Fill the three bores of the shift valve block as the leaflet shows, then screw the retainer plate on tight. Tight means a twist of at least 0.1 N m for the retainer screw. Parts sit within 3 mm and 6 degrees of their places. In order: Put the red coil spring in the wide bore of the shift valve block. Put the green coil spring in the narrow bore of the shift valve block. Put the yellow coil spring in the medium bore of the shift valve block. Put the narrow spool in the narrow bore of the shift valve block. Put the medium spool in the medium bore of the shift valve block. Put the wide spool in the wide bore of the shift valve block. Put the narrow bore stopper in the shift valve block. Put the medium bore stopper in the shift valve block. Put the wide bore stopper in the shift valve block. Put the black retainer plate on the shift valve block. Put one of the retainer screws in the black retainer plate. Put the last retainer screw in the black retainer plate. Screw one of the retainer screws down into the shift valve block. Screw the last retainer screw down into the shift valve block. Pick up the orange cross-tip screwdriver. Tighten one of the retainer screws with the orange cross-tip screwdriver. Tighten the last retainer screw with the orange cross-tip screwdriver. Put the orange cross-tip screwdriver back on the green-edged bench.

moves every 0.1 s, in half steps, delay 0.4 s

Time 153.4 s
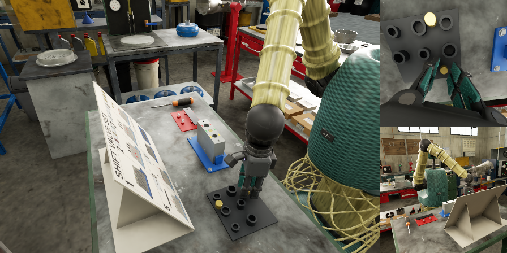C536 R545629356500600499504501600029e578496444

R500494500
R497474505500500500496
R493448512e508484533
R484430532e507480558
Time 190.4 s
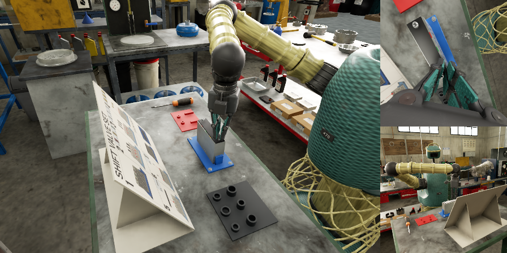C536 R526605392501600503594500467010e537541509

hold
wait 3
R505500496500544500500
R510500493500588500500e517466493
R510500491500606500500e519462492
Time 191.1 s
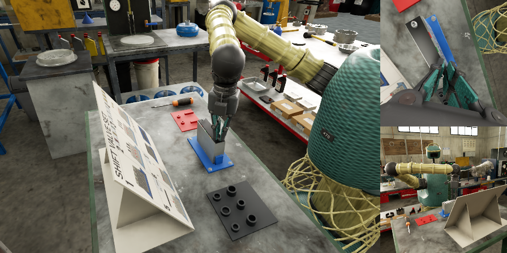C536 R526606392501600503594500467010e537541509

R509500489500608500500e520460490
R507500488500608500500e523458487
R504500486500610500500e527456486
R502500485500612500500e528452483
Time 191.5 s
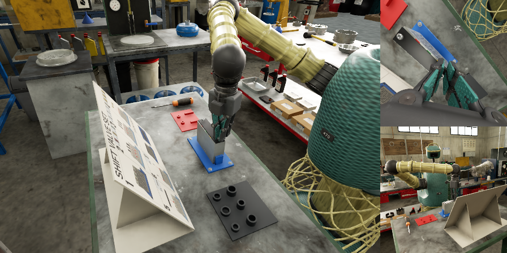C536 R528606391503600502565500424010e539536508

R498500486501612502500e530450481
R496500487501612502500e533448478
R492500488500612500500e536448475
R491500490500612500500e540446472
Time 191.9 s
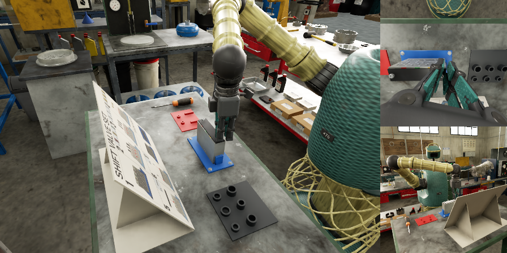C536 R528606388504600499489500401010e545526505

R489500491501612502500e543444469
R488500493501612502500e546442466
R487500498501612502500e551442462
R487500500500612500500e557442458
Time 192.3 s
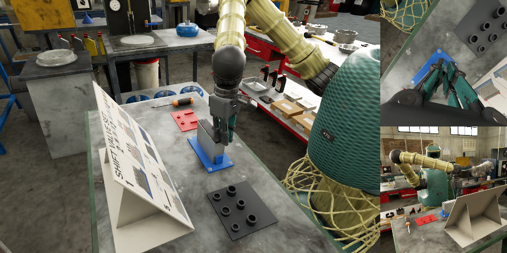C536 R527606385503600497419500442010e553515500

R487500504500612500500e559442453
R489500505501612502500e562444448
R490500509502612501500e566446441
R493500510502612501500e569450436
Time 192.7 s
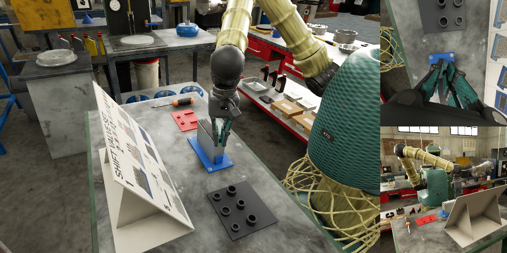C536 R524606385500600496402501522010e563503492

R495500512501612502500
R500500513501610502500
R501500512502612499500
R505500511502612499500e572470418
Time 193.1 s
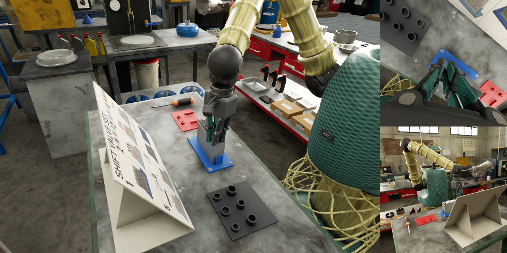C536 R522606387497600498452501587010e577492480

R507500510502610501500e572476418
R509500510502610501500e572482412
R512500507502612499500e574488410
R514500504502612499500e571496408
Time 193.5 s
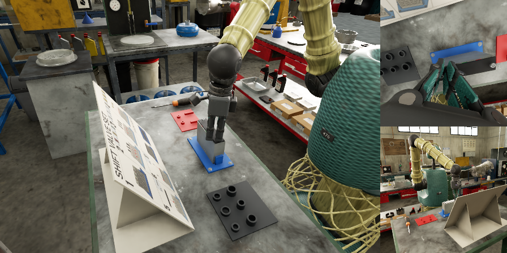C536 R521606390497600500533501594010e592484465

R515500502502610499500e569502407
R515500500502604499500e563508411
R513500496500598500500e543508440
R513500494500594500500e521504473
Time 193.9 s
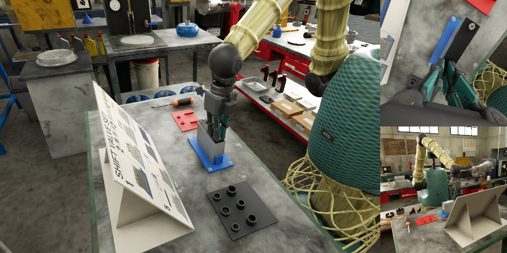C536 R524606392499600503592500539010e607481446

R510500493502592499500e502500499
R510500493502586499500e499500502
R507500494500554500500e499500502
hold
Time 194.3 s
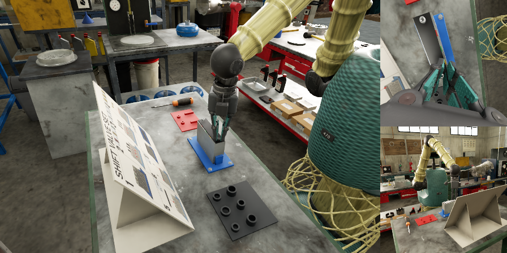C536 R526606392501600503594500465010e617482434

hold
hold
R501500498500498500510
hold
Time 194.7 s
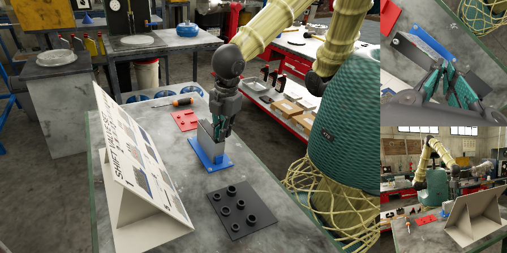C536 R528606391502600503571501430010e617482434

hold
hold
R497500503499474498500
R493500506500428500500
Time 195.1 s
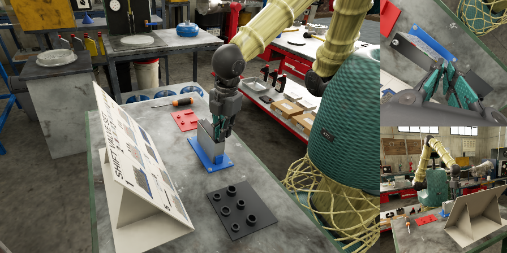C536 R528606391502600503571501430020e617482433

R488498508500396500500e442490586
R487498506500386500500e433494597
R486498502500386500500e430502594
R487500498500384500500
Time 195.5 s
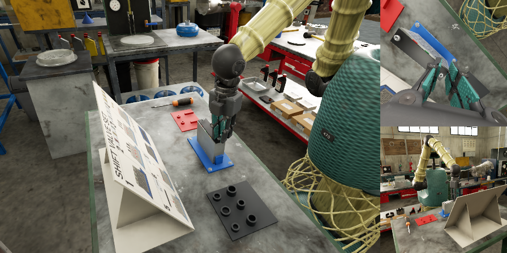C536 R527606391502600504586500449020e613481439

R488500495499384498500
R490500493499384498500e425526585
R491500490499386498500e422532583
R492500488500386500500e423538579
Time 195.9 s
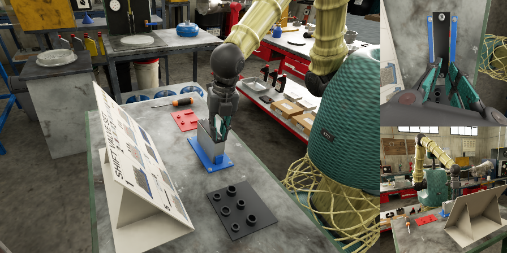C536 R524606392498600504595501533020e598482459

R496500487500384500500
R498500486499384498500
R500500485499386498500e430554560
R504502486499386498500e431558558
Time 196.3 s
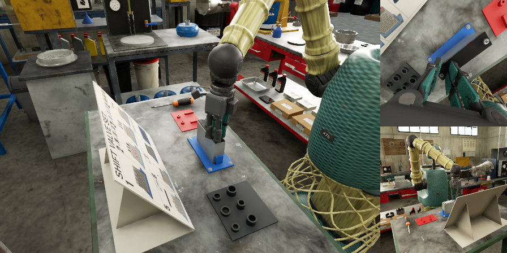C536 R522606390497600502536500593020e582488476

R507502488500384500500e436558550
R509500489500384500500e440556545
R512500492499386498500e445558539
R513502494499386498500e450558536
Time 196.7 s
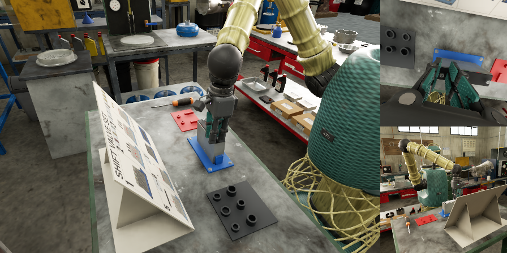C536 R522606387497600499453500588020e567499489

R514502498500384500500e453558531
R516500499500384500500e456558528
R515500502499386498500e459556524
R512502505501388498500e463554521
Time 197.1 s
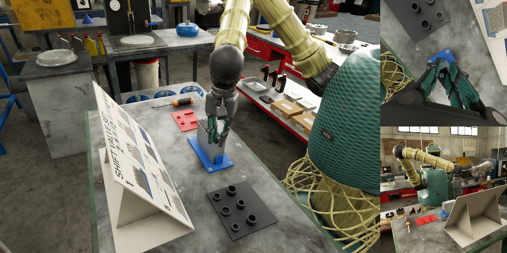C536 R524606385499600497402500521020e555512497

R510500507500390500500e466552520
R509500510500390500500e470550519
R508500512500390500500e474546518
R503502512500390500500e475546516
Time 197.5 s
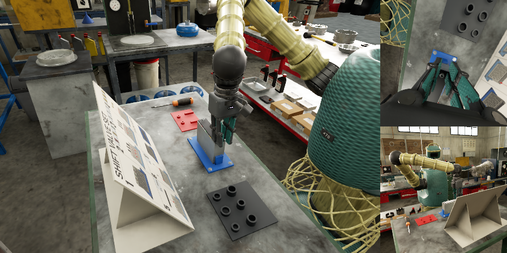C536 R527606386502600498420500440020e546523503

R501502512500390500500e477546513
R500502513501392498500e478544511
R497502511502402499500e482538509
R497502505500440500500
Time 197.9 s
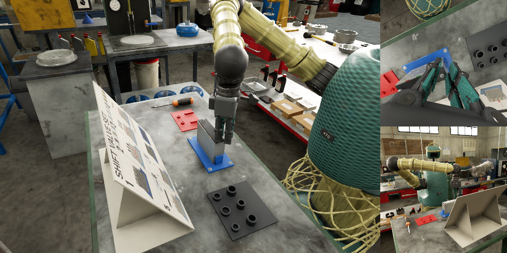C536 R528606388502600499490500400020e540534507

R501500502500478500500
hold
hold
R499500498500500500480
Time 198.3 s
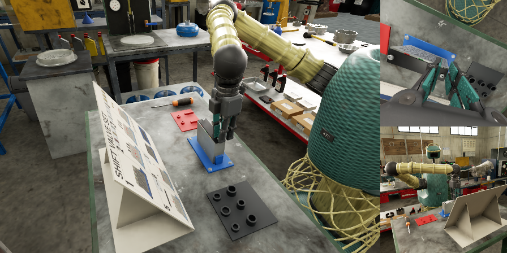C536 R528606390502600501554500416020e537542509

hold
hold
hold
R502500499500508500500
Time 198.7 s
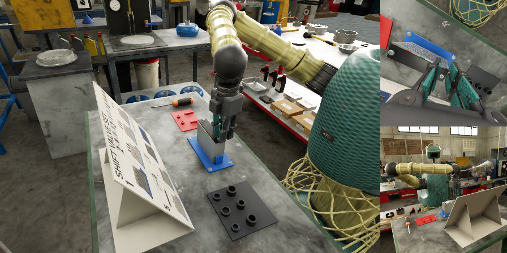C536 R528606390502600501555500417020e537542509

R503500495500546500500
R505500488500586500500e513468488
R504500486500604500500e517464487
R502500485500608500500e521458486
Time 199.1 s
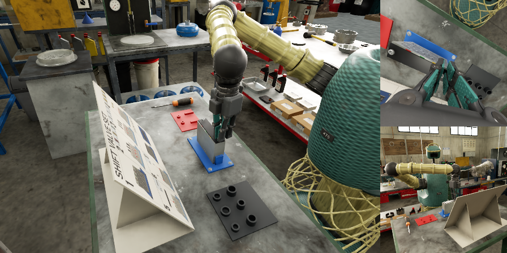C536 R528606390502600501554500416009e537541509

R498500486500608500500e524456483
R496500487500610500500e526452482
R492500488500612500500e528452481
R491500490501612502500e531450478
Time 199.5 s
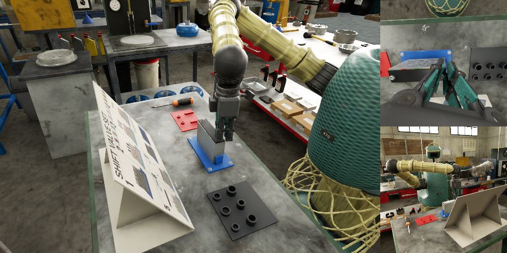C536 R528606388503600500485500401009e540533507

R489500491501614502500e535448477
R488500495500614500500e536446475
R487500498500612500500e540444474
R487500500502614501500e543444471
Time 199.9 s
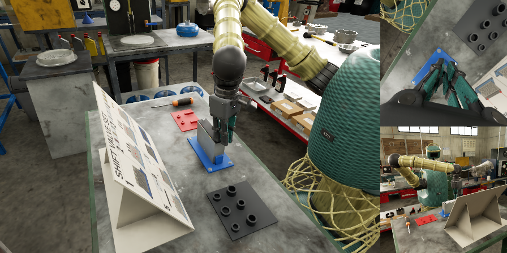C536 R527606385502600497417500444009e546523503

R488500503502618501500e550442464
R490500507501618502500e556440463
R492500509501618502500e558440458
R493500510502618499500e561440453
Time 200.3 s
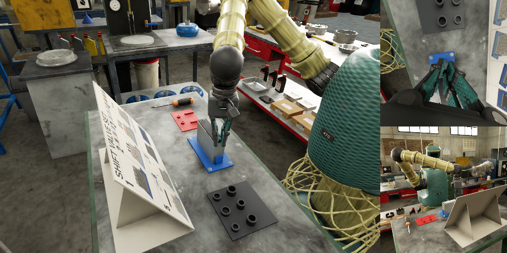C536 R524606385500600497403501526009e555512497

R497500511502618499500e565442445
R500500513502618501500e570444442
R504500513502618501500e575446434
R506500513502618501500e575450430
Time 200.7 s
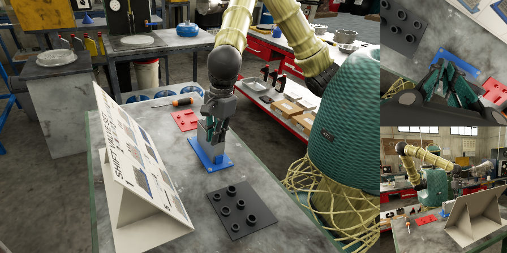C536 R522606387498600498459501591009e567499489

R509500510502618499500e577458423
R511500509502618499500e578464419
R514498506502616499500e579470414
R516498504502616499500e577476409
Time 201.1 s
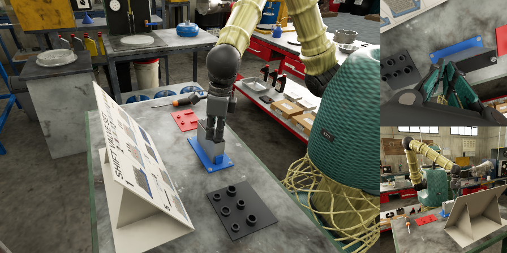C536 R522606390498600500545501589009e582488476

R515500500502618499500e575484407
R516500497502618499500e574492405
R515500494502612499500e570500406
R512500492502602499500e562506413
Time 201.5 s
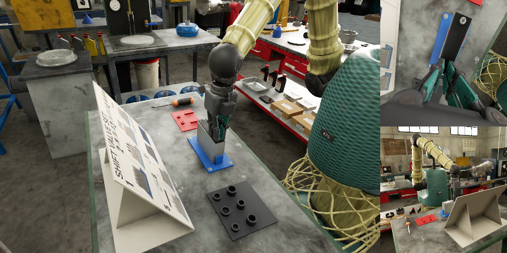C536 R524606392499600501598500522009e599481459

R510500491502592499500e548510428
R506500492502564499500e526506461
R503500495500526500500
hold
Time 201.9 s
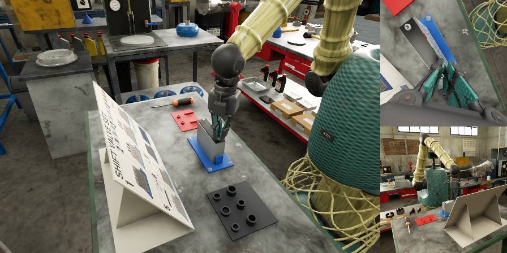C536 R527606391501600502581500442009e613481440

hold
R499500498500498500515
R499500498500498500511
hold
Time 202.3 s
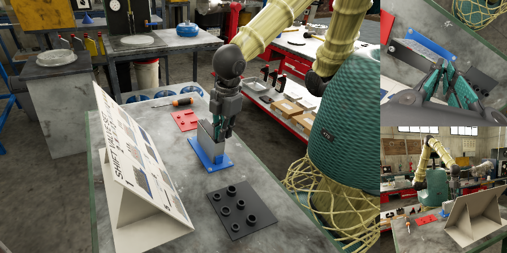C536 R528606391502600502561500421009e617482434

hold
R501500502500486500500
R497500505500446500500
R492498509500408500500e446490578
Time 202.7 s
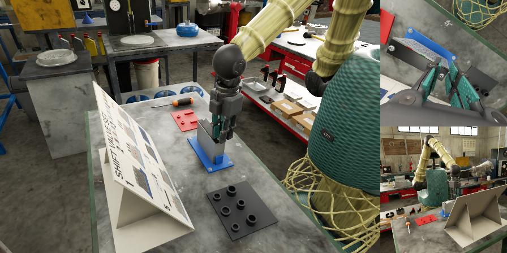C536 R528606390502600502561500421021e617482434

R486498510500390500500e433494593
R487498506500388500500e431502591
R487498500500390500500e430510587
R486498496500390500500e429516583
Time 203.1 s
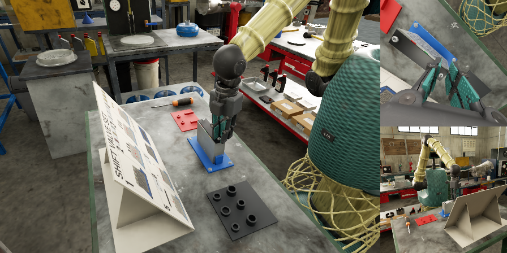C536 R527606391501600502586500449021e611481443

R486500496500388500500e427522580
R490502495500388500500e428528575
R493500490499390498500e429534571
R492500488500390500500e428540567
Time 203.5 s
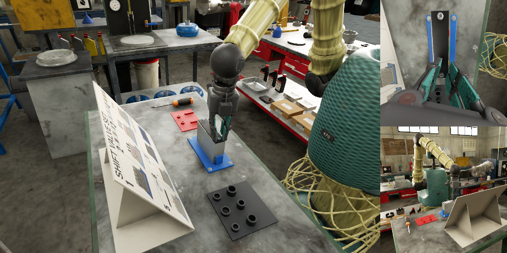C536 R524606391499600502595501530021e596482462

R494500487500390500500e429544563
R498500486500388500500e431548558
R500500487500388500500e434552553
R503502489500390500500e437554548
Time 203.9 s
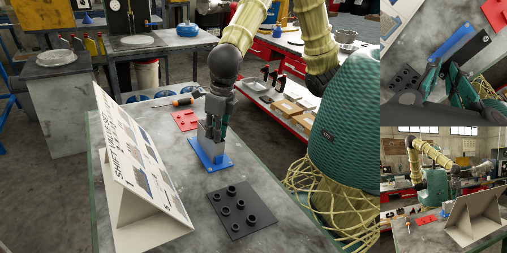C536 R522606390497600501542500591021e580489478

R507502488500390500500e440554543
R509500487499388498500e444556537
R512500490501388498500e447556534
R512500492500390500500e451556531
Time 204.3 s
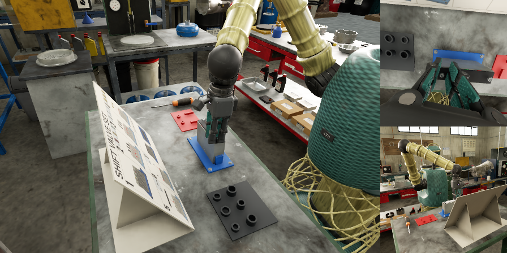C536 R522606387497600499460500592021e566500490

R513500496500390500500e455556530
R514500498500388500500e458556527
R513502500500388500500e461554524
R513502502499390498500e464552521
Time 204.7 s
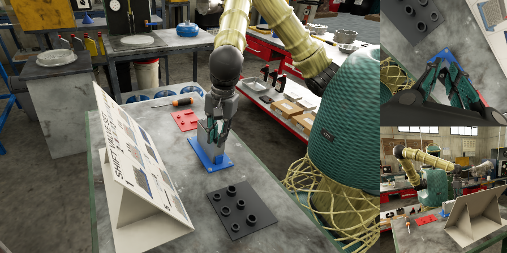C536 R524606385499600497405500532021e555512497

R512500507501390498500e468550520
R511500509500388500500e470550519
R509500510500388500500e472550519
R505502511500390500500e473548516
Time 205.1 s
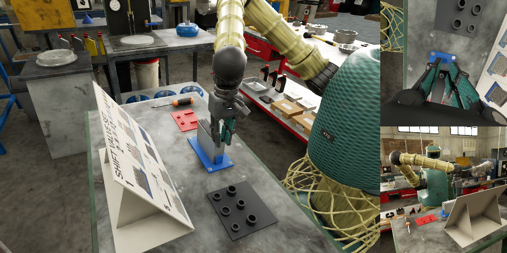C536 R527606385501600497413500451021e546523503

R501502512502392499500e477544513
R501502512501392498500e479542513
R500502513501394498500e481542512
R497500511500402500500e482538511
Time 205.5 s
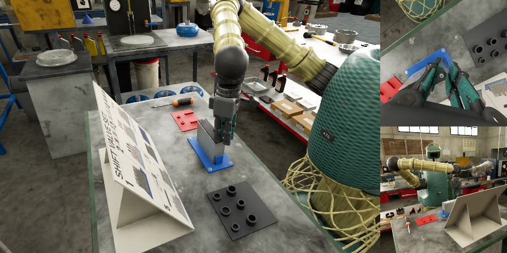C536 R528606387502600499477499403021e540534507

R497500505500438500500
R500500500500478500500
hold
R500500500
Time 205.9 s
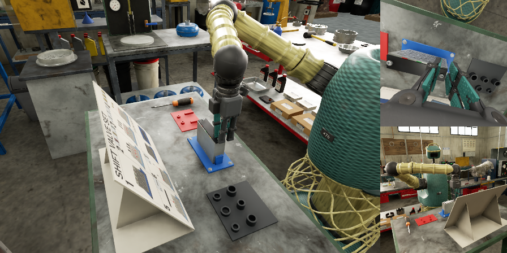C536 R528606390502600501552500415021e536543509

R500500500500500500479
R500500500
hold
hold
